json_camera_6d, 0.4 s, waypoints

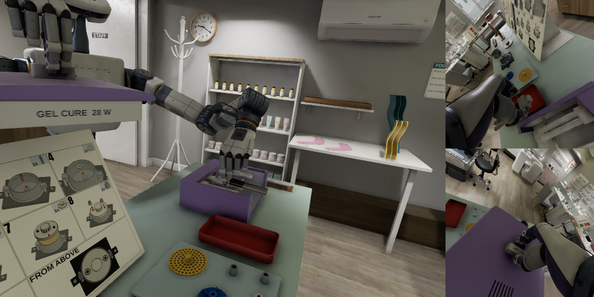R -274 -135 410, -9 96 27, 70 26 -67, 12, tips 14 33 124, 22 59 125, 5 60 125, -10 43 56, -22 42 51. L 14 80 669, -9 96 28, 38 -22 90, 12, tips 17 -27 124, 15 -65 125, 7 -45 63, -10 -43 55, -22 -42 51. Base. Camera 1199, 9 -96 -27
{"right": {"position": [-0.274, -0.135, 0.410], "rotation": [0.708, -0.125, 0.695, 0.699, 0.256, -0.667], "gripper": 0.012, "thumb": [0.014, 0.033, 0.124], "index": [0.022, 0.059, 0.125], "middle": [0.005, 0.060, 0.125], "ring": [-0.010, 0.043, 0.056], "little": [-0.022, 0.042, 0.051]}, "left": {"position": [0.014, 0.080, 0.669], "rotation": [-0.920, -0.190, 0.344, 0.381, -0.222, 0.897], "gripper": 0.012, "thumb": [0.017, -0.027, 0.124], "index": [0.015, -0.065, 0.125], "middle": [0.007, -0.045, 0.063], "ring": [-0.010, -0.043, 0.055], "little": [-0.022, -0.042, 0.051]}, "base": [0.000, 0.000, 0.000]}

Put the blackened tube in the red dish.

{"right": {"position": [-0.275, -0.135, 0.410], "rotation": [0.709, -0.126, 0.694, 0.699, 0.255, -0.667], "gripper": 0.000, "thumb": [0.017, 0.060, 0.113], "index": [0.020, 0.042, 0.118], "middle": [0.005, 0.047, 0.118], "ring": [-0.011, 0.043, 0.056], "little": [-0.022, 0.042, 0.051]}, "left": {"position": [0.010, 0.146, 0.632], "rotation": [-0.921, -0.182, 0.344, 0.379, -0.220, 0.899], "gripper": 0.000, "thumb": [0.017, -0.053, 0.115], "index": [0.019, -0.039, 0.115], "middle": [0.007, -0.045, 0.063], "ring": [-0.011, -0.043, 0.055], "little": [-0.022, -0.042, 0.051]}, "base": [0.000, 0.000, 0.000]}
